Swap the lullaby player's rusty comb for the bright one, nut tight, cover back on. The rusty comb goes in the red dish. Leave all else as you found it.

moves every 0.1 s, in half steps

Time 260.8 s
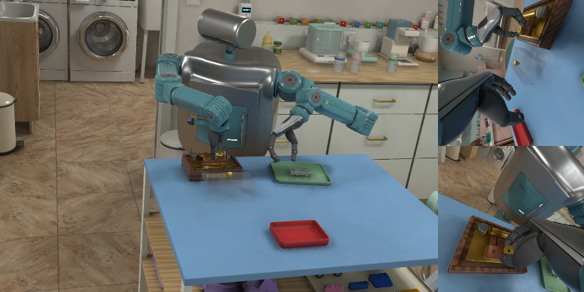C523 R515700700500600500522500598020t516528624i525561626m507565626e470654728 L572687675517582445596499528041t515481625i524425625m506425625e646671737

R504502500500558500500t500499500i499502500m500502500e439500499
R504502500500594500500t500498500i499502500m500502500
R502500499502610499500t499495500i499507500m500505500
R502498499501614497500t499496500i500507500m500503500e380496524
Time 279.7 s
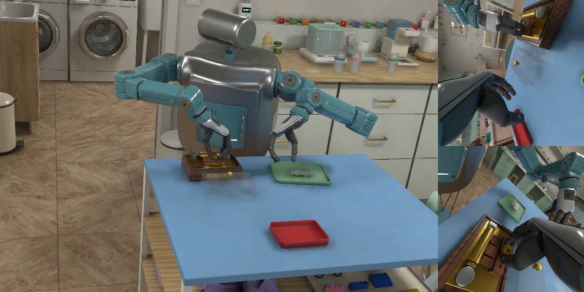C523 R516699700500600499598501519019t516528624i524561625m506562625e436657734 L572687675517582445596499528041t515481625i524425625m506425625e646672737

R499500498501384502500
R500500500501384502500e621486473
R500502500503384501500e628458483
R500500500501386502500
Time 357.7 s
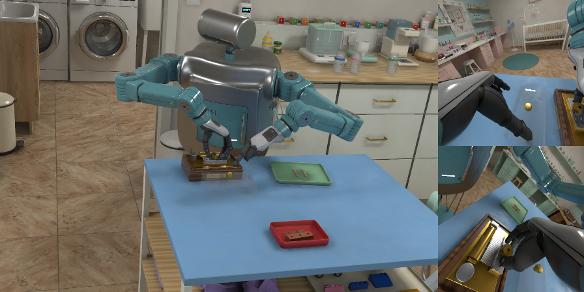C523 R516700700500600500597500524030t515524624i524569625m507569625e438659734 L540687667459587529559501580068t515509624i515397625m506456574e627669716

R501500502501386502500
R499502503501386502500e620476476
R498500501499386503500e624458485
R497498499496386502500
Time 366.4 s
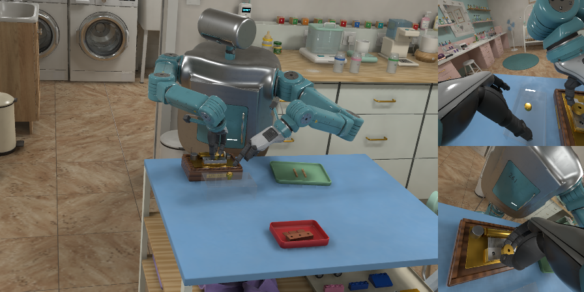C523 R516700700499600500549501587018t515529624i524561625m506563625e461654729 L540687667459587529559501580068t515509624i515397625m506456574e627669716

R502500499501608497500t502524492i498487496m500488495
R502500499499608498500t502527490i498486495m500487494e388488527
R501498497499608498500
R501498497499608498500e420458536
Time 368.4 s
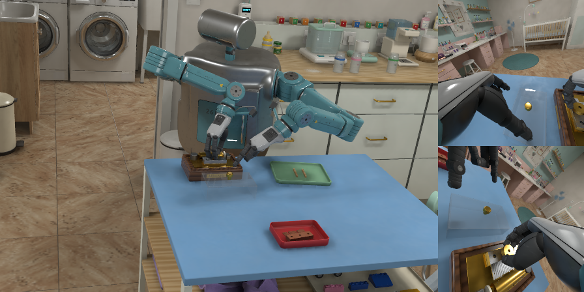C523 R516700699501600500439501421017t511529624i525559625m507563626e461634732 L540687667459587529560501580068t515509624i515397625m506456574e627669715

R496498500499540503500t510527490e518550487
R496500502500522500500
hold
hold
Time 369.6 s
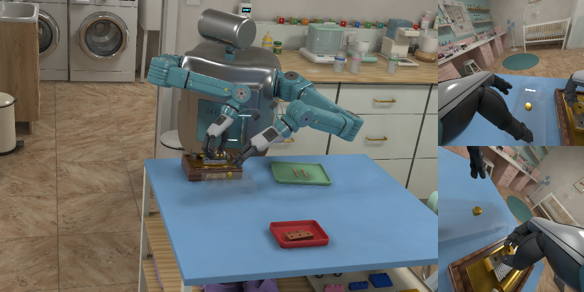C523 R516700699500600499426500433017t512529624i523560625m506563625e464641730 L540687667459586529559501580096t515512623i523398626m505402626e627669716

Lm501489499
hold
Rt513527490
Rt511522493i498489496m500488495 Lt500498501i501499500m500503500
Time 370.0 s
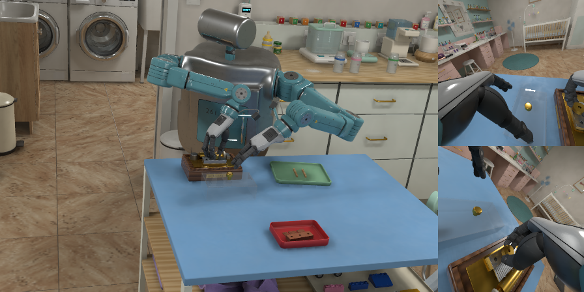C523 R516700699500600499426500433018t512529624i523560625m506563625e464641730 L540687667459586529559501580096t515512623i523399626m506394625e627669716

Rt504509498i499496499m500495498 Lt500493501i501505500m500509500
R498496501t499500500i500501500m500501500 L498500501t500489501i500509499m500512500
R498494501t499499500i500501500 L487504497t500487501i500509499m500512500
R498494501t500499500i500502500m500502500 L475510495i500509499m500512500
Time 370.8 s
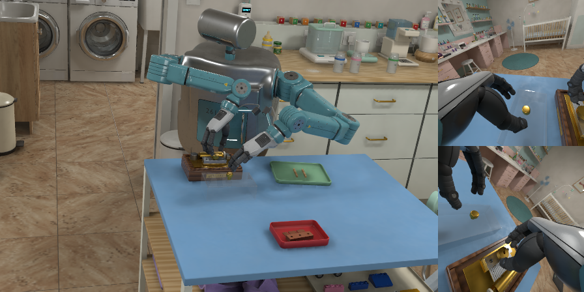C523 R516694699500600500425500433037t513520625i523571626m506572626e464639730 L534692666459586530560501580053t515491624i524423625m506423625e624671714

R484456486493492504500 L500510500t500488500i500503500m500503500
R466456472485484505500t501500500 L500504500t500495500i500503500m500503500
R443470453475476508500e441454521 Lt500501500i500501500m500501500
R420488439469468509500t501501500e418458528 Lt500497500
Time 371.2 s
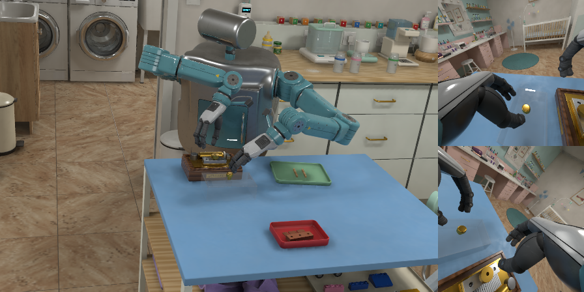C523 R506687691497599486435487425041t514519624i524575625m506575626e457632733 L535693666459586529560501580045t515485624i524426625m506426625e624672714

R403498445465464511500e394484530 Lt500491499i500503500m500503499
R392502462467466510500e377508537 Lt500498500i500499500m501500500
R386502486470470506500e369514552 Lt499500500i500499500
R384500509473476504500e369510570 Lt500502500
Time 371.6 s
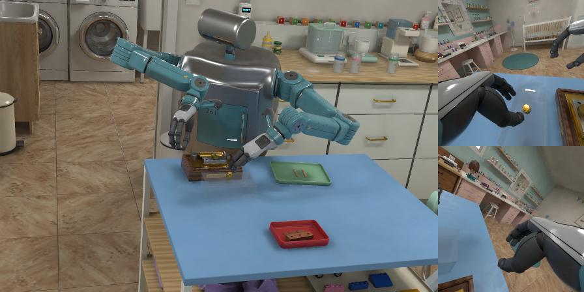C523 R483687684497593462456465417041t515519624i524575625m506575626e432631742 L534693666459586529559501580040t515481624i524425625m507426625e624672714

R394502524479480504500e385512578 Lm500499500
R409502528483484502500e402516581
R428502525489490501500
R445500521494494501500
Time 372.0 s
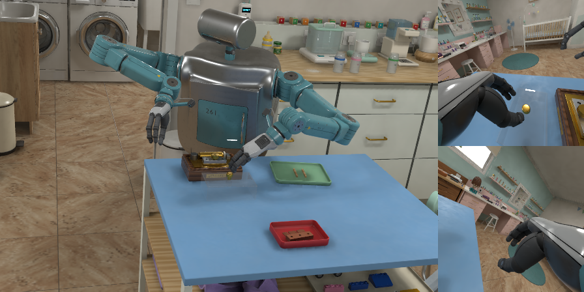C523 R465687689500588452465455418041t515519624i524575625m506575626e410634758 L534693666459586529559501580041t515481624i524425625m507425625e624672714

R462500514494496501500
R472500512496496500500
R484502508
hold
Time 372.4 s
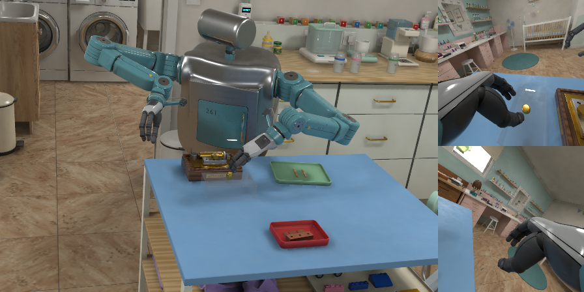C523 R460687692501587450467453418041t515519624i524575625m506575626e404637766 L534693666459587529559501580041t515481624i524425625m507425625e624672714

hold
L495512503t500498500i500502500m500502500
L488522508i500501500m500501500
L484532513t501489499i500505500m500505499
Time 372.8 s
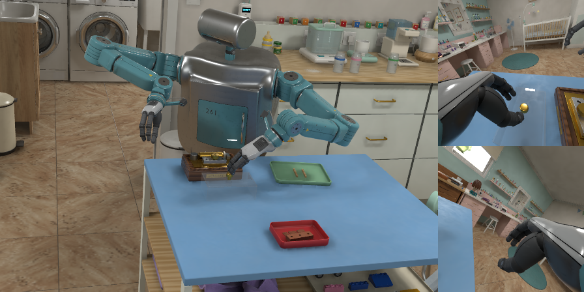C523 R460687691501587450467453418041t515519624i524575625m506575626e404637766 L533696667459586529559501580038t515479624i524427625m507426625e624673714

L483534511t500497500i500503500m500503500
L485530510t500492498i500504499m500504499
L490522507t499503501i500500501m500500501
L492516506502498499500i500499501
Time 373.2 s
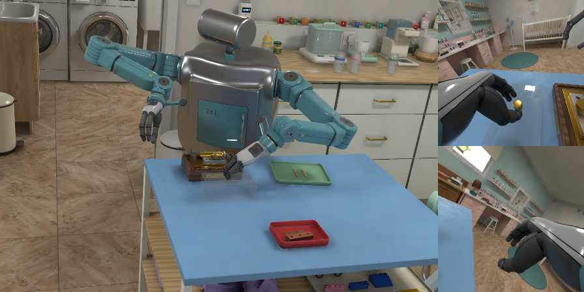C523 R460687691501587450467453418041t515519624i524575625m506575626e404637766 L530702669459586530559500580030t515475624i524430626m507430625e623676714

L495512503i500499500
L496506502500500500500t500501500
hold
L500500500
hold
Lt500497500i500502500m500503500
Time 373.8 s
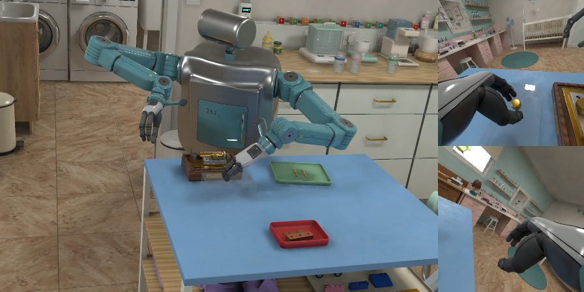C523 R460687691501587450467453418041t515519624i524575625m506575626e404637766 L530703669459586530559500581033t515477624i524429625m507429626e623676714

Lt500495500i500504500m500506500
hold
Lt500496500i500504500m500506500
Lt500496500i500504500m500506500
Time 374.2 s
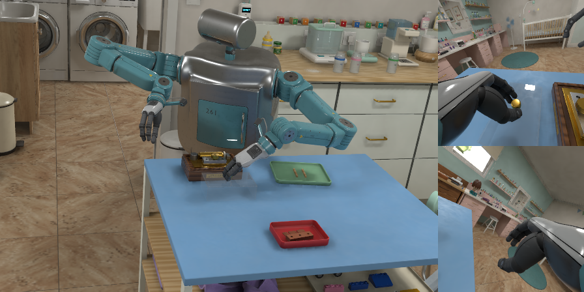C523 R460687691501587450467453418041t515519624i524575625m506575626e404637766 L530703669459586530559500581021t515471624i524434625m507436626e623676714

Lt500496500i500504500m500506500
Lt500501500i500504500m500506499
Li500504500m500501499
Li500504500
Li500504500
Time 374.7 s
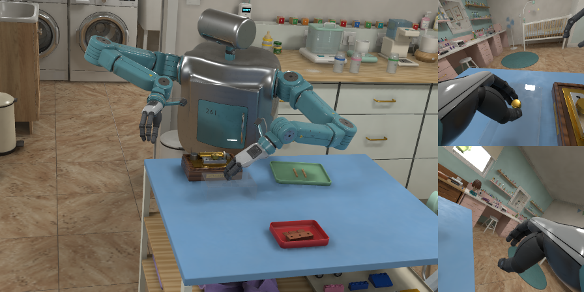C523 R460687691501587450467453418041t515519624i524575625m506575626e404637766 L530703669459586530559500581018t515472624i524440625m507440625e623676714

Lt500496499i500501499m500502499
Lt501491498i499502499m499504499
Lt501488497i499503498m499505498
L500494500t501492498i499503499m500503499
L500486500m500503499
L500474500i499504499
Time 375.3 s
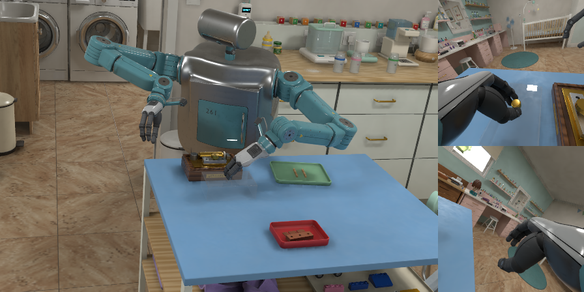C523 R460687691501587450467453418041t515519624i524575625m506575626e404637766 L530702669460586530559500581014t515470624i523439625m506442625e623676714

L500464500
L500450500e498472492
L500438500t500492498m500504498
L499428503t500491498i500505499
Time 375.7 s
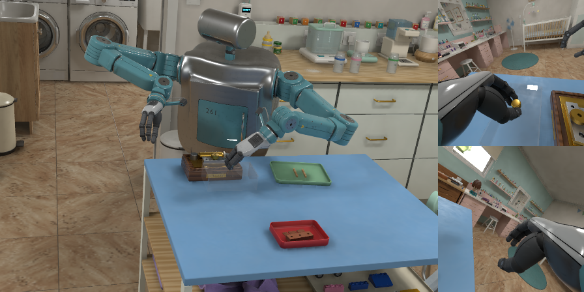C523 R460687691501587450467453418041t515519624i524575625m506575626e404637766 L530692669459586530559500581014t515470624i523439625m506442625e622671713

L497424508t501490497i500506498m500505498
L487432531
L476444555499500498500t501489497
L468468574
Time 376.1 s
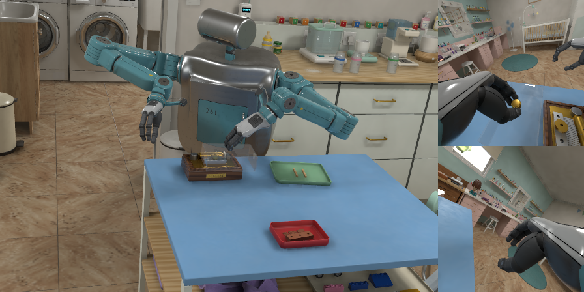C523 R460687691501587450467453418041t515519624i524575625m506575626e404637766 L527678676460587529559500581014t515470624i524440625m507442624e621665711

L464488585499500498500
L463500588
L464500585499502498500
L468498574e484488490
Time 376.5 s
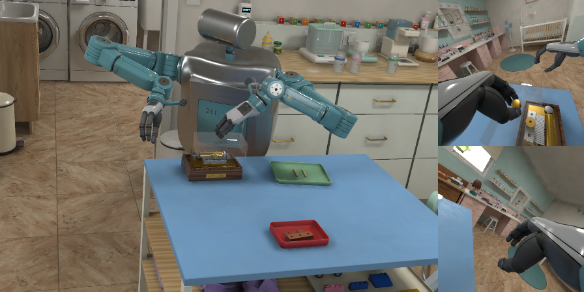C523 R460687691501587450467453418041t515519624i524575625m506575626e404637766 L519677694461588528559500581014t514470624i524440625m507442625e619664710

L473500563
L480506546
L488512530
L495516516
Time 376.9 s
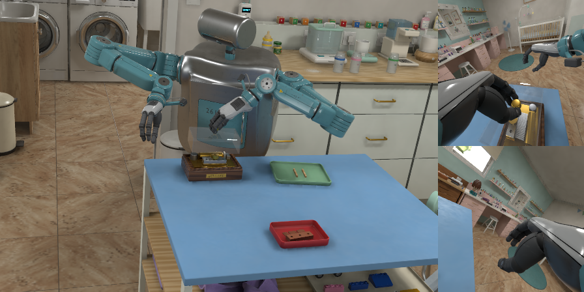C523 R460687691501587450467453418041t515519624i524575625m506575626e404637766 L515678704461588528559500581014t514470624i524440625m507442625e617663708

L498516505
L500510500
L500504500
hold
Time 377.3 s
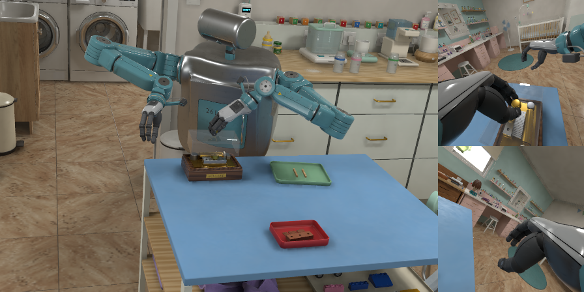C523 R460687691501587450467453418041t515519624i524575625m506575626e404637766 L515680705461588529559500580014t514470624i524440625m507442625e617665708

hold
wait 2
Lt502489498m499506498
hold
hold
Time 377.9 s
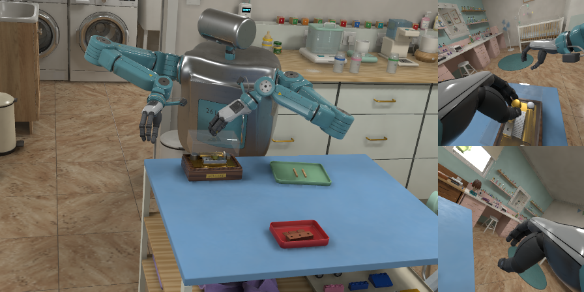C523 R460687691501587450467453418041t515519624i524575625m506575626e404637766 L515680705461588529559500580013t515470624i524440625m506443625e617665708

L500500500499498498500
L504502498500490500500
L505504497502482499500
L505508497502486499500
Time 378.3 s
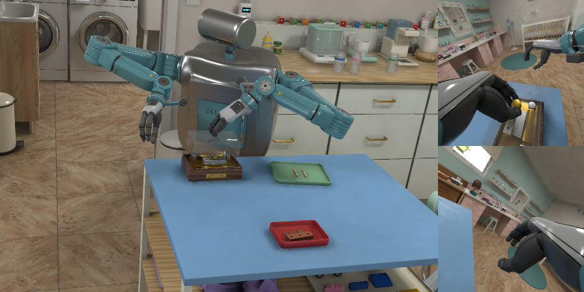C523 R460687691501587450467453418041t515519624i524575625m506575626e404637766 L515681705460588526554499584013t515470625i524440625m506443625e617665708

L501508497500494500500
L500510500
L500510500
L500510500
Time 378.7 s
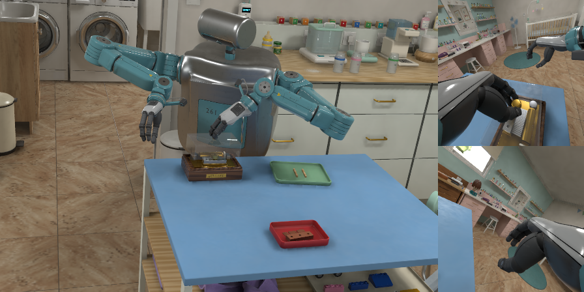C523 R460687691501587450467453418041t515519624i524575625m506575626e404637766 L515683705459588525552499586013t515470625i524440625m506443625e617666709

L500510500
L500510500
L500510500
L500510500
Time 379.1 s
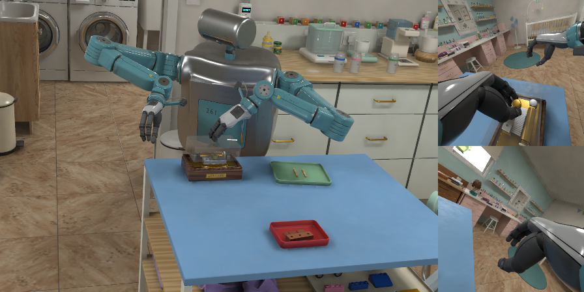C523 R460687691501587450467453418041t515519624i524575625m506575626e404637766 L515686704459588525552499586013t515470625i524440625m506443625e617667709

L500510500
L500510500
L500510500
L500510500
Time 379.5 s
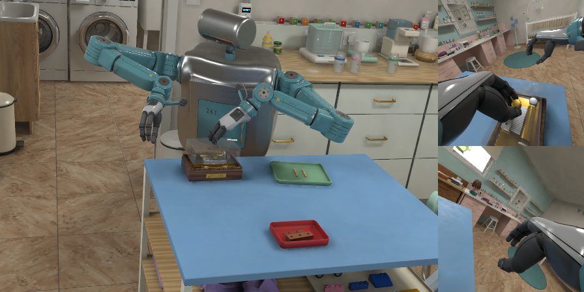C523 R460687691501587450467453418041t515519624i524575625m506575626e404637766 L515688704459588525552499586013t515470625i524440625m506443625e618669709

L502510499
hold
L500502500
hold
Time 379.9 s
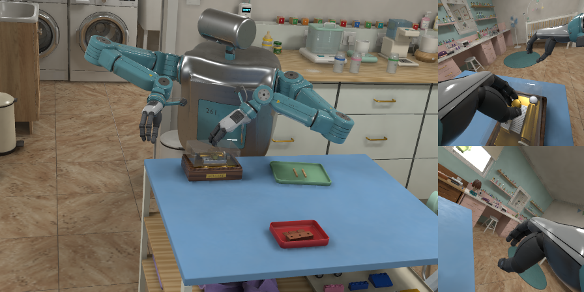C523 R460687691501587450467453418041t515519624i524575625m506575626e404637766 L515689704459588525552499586013t515470625i524440625m506443625e618669710

hold
hold
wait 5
L500500500500504500500
L501502502500508500500
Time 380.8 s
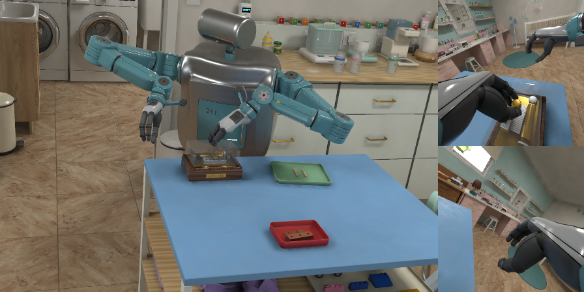C523 R460687691501587450467453418041t515519624i524575625m506575626e404637766 L515690705460588526553499585013t515470625i524440625m506443625e618670710

L502504499500508500500
L502508499t501488497i498505499
L500510500
L501510502
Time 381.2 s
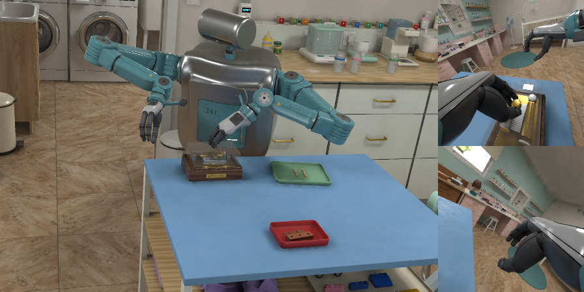C523 R460687691501587450467453418041t515519624i524575625m506575626e404637766 L515691705460588527556499583013t515469625i523439625m506443625e619671710

L500510500
L502510499
L500508500
L500498500t500489496m500505497
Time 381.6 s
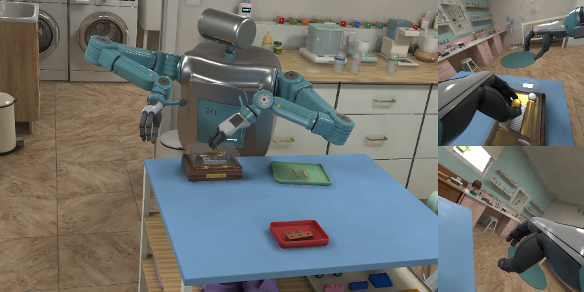C523 R460687692501587450467453418041t515519624i524575625m506575626e404637766 L515693705460588527556500583013t515469625i523440626m506443625e619671711

hold
hold
L500500500
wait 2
L502498499t500492498i500504499m500503499
Lt500498500i500501500m500501500
L502496499t500501500i500499500m500499500
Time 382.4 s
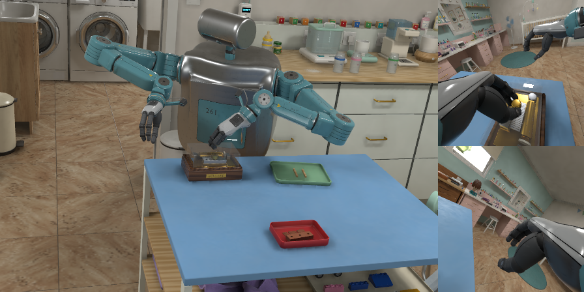C523 R460687691501587450467453418041t515519624i524575625m506575626e404637766 L515692705460588527556499583014t515470624i524439626m506443625e619671711

L502494499t500501500i499499500m500499500
L505490497t500502500i500498500m500498500
L508484494t500502500i500497500m500497500
L513472491t500506500i500493500m500491500
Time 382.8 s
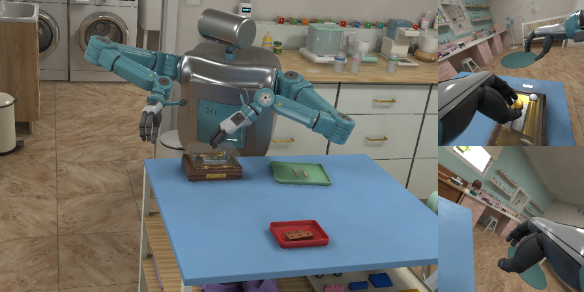C523 R460687691501587450467453418041t515519624i524575625m506575626e404637766 L517690704460588527556499583019t515472624i523437626m506441624e620670711

L517460489t500511500i500488500m500486501
L523444488t501515500i500485500m500482501
L535430489t501514500i501485500m500483501
L565430496t500508500m500489500
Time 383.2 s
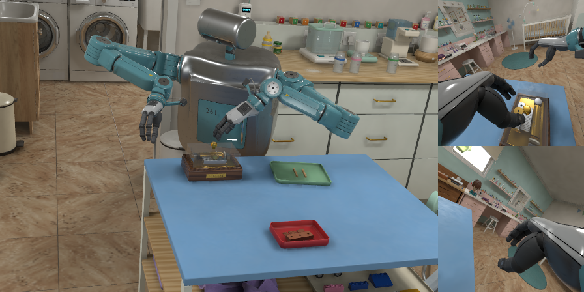C523 R460687691501587450467453418041t515519624i524575625m506575626e404637766 L522679701460588527555499583051t515487625i523421626m506421626e623664712

L591438504
L598452509t500501500
L591466508
L573478508
